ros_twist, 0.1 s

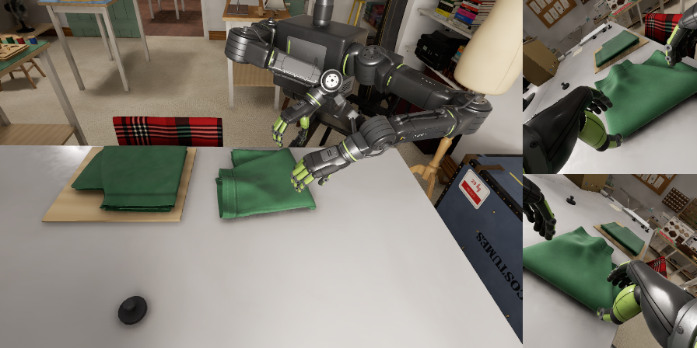R 330 142 80, 18 5 -98, 85 -50 13, 55, tips 15 12 124, 21 82 125, 4 82 125, -13 83 122, -28 85 109. L 442 294 80, 0 -18 -98, -75 65 -12, 56, tips 15 -11 124, 21 -82 125, 4 -82 125, -13 -82 122, -28 -85 109. Base. Camera 982 583 618, -57 -49 -66, -67 74 3

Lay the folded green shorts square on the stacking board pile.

right_twist: {linear: {x: 0.010, y: 0.003, z: -0.092}, angular: {x: -0.09, y: 0.04, z: 0.11}}
right_gripper: {position: 0.055}
right_thumb: {thumb_x: 0.000, thumb_y: 0.000, thumb_z: 0.000}
right_index: {index_x: 0.000, index_y: 0.000, index_z: 0.000}
right_middle: {middle_x: 0.000, middle_y: 0.000, middle_z: 0.000}
right_ring: {ring_x: 0.000, ring_y: 0.000, ring_z: 0.000}
right_little: {little_x: 0.000, little_y: 0.000, little_z: 0.000}
left_twist: {linear: {x: -0.006, y: 0.003, z: -0.090}, angular: {x: 0.04, y: -0.04, z: -0.12}}
left_gripper: {position: 0.056}
left_thumb: {thumb_x: 0.000, thumb_y: 0.000, thumb_z: 0.000}
left_index: {index_x: 0.000, index_y: 0.000, index_z: 0.000}
left_middle: {middle_x: 0.000, middle_y: 0.000, middle_z: 0.000}
left_ring: {ring_x: 0.000, ring_y: 0.000, ring_z: 0.000}
left_little: {little_x: 0.000, little_y: 0.000, little_z: 0.000}
cmd_vel: {linear: {x: 0.000, y: 0.000}, angular: {z: 0.00}}
